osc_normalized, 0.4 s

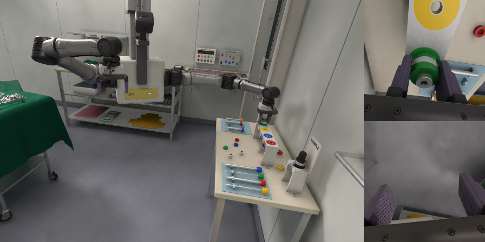R 486 -181 1184, 0 0 -100, 0 -100 0, 94. L 462 688 954, 1 0 -100, -47 -88 0, 37. Base. Camera 1377 -204 1464, -84 33 -43, 33 94 7

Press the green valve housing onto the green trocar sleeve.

[0.000, 0.000, 0.000, 0.000, 0.000, 0.000, -1.00, -0.008, -0.011, -0.062, 0.000, 0.000, 0.000, 1.00, 0.000, 0.000, 0.000]
